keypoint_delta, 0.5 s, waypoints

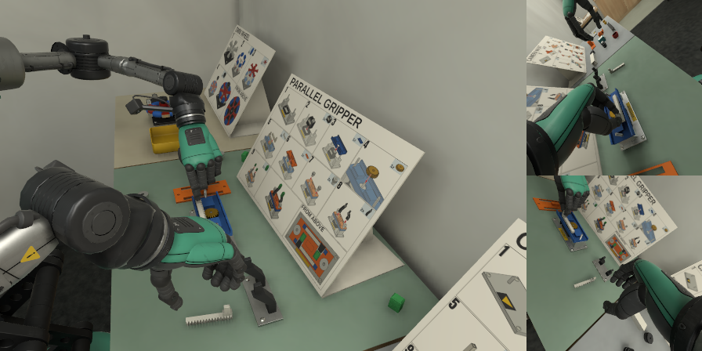R -82 362 296, -1 100 0, 66 0 75, 40, tips 15 19 124, 21 74 126, 4 74 125, -12 75 122, -28 77 109. L -132 431 592, 3 100 -3, -35 4 94, 0, tips 15 -38 124, 16 -57 125, 7 -45 63, -10 -43 56, -22 -41 51. Base. Camera 1342, 1 55 84, 100 -2 0

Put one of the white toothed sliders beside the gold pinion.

R500500500497500497503500503t500500500i500500500m500500500r500500500l500500500 L499505498502501502502501502t502487496i502512495m500500500r500500500l500500500 B500500500
